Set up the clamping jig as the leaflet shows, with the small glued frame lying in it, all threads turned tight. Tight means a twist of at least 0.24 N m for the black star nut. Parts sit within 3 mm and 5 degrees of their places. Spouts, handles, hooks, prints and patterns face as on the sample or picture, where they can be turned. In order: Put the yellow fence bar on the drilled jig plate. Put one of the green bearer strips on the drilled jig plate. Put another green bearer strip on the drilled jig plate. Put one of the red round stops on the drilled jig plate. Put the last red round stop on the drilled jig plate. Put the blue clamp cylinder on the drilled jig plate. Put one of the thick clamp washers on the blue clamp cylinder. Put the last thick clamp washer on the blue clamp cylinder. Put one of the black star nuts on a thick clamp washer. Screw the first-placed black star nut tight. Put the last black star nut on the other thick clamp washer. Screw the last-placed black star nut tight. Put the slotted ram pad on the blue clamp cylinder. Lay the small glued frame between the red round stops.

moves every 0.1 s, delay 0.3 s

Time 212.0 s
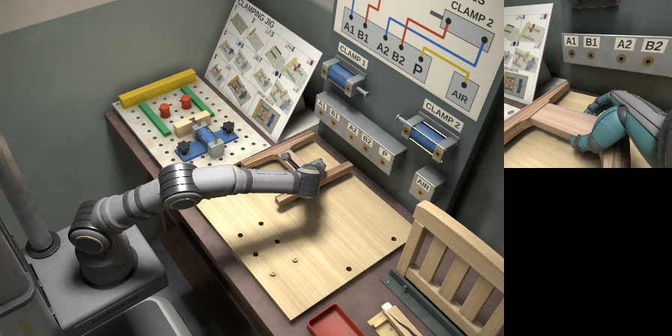C546 R534752497463575556583500555039t512512605i516563605m503564605e458697432

R489487492
R494493496
hold
Rt503541484
hold
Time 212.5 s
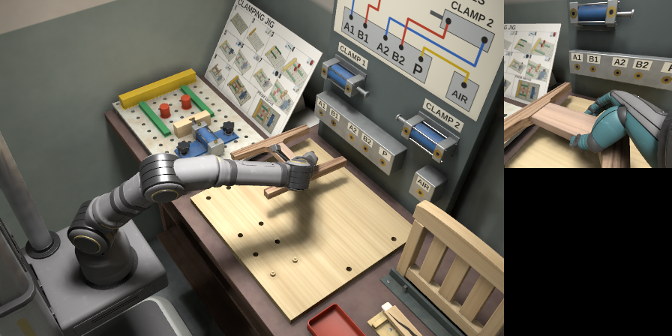C546 R527741493463575556583500555038t513512605i514563605m503563605e450688429

hold
Rt504540485i503478494
hold
hold
Rm500485495
hold
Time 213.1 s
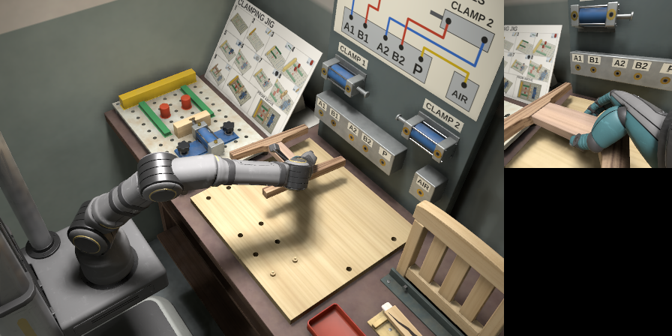C546 R526740492463575556583500555038t514513605i516563606m503563605e450688429

hold
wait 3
R496488503
R490477508
R477471519
R465472530499500500500
